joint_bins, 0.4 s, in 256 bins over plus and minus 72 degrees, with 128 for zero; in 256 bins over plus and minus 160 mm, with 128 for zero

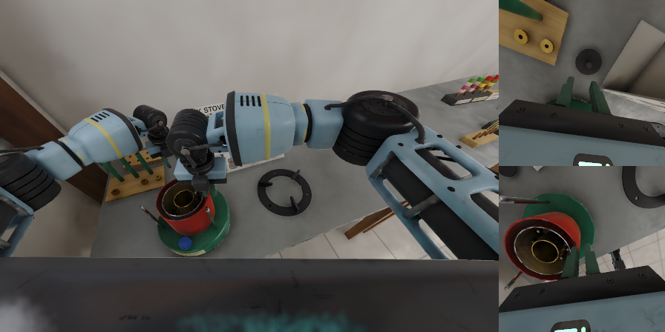R joints 107 -4 -95 88 -90 85 -91, 380 114 211, 1 1 -100, 6 -100 -1, 12. L joints 88 39 -81 69 -102 83 60, 575 309 108, -1 0 -100, 50 -87 0, 30. Torso joints 481. Base. Camera 137 1 618, 64 0 -77, 1 -100 0

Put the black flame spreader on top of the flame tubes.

129 149 127 159 126 128 137 28 123 118 128 106 127 120 125 70 128 128 128 128
